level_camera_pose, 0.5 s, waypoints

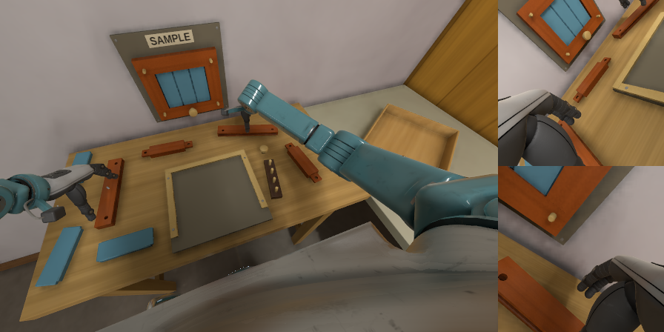R -8 485 554, -1 100 6, -4 -6 100, 71, tips 15 4 124, 21 90 126, 4 90 125. L -387 429 207, 0 100 0, 0 0 -100, 96, tips 15 12 123, 21 -106 124, 4 -106 125. Base. Camera 1402, 0 82 57, 100 0 0
R498621389499600506496494600071t500500500i500500500m500500500 L403607302500600500500500400096t500500500i500500500m500500500 B500500500

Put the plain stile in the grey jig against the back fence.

R499628388500600506496494600058t500507500i500492500m500491500
